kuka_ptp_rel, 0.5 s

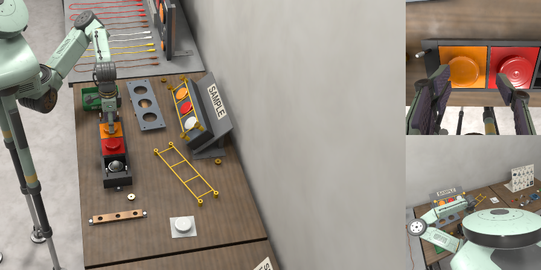R joints -33 110 63 137 -123 -92 -89, 430 -192 105, 0 0 -100, -35 -94 0, 67. Torso joints 614. Base. Camera -114 -1518 1423, 43 58 -70, 83 -55 6

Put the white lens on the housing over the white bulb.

PTP_REL {A1 0.42, A2 0.27, A3 0.24, A4 -0.11, A5 0.03, A6 0.14, A7 -0.25}
SET_base({forward -5.5, left -8.8, turn_left 0.01})
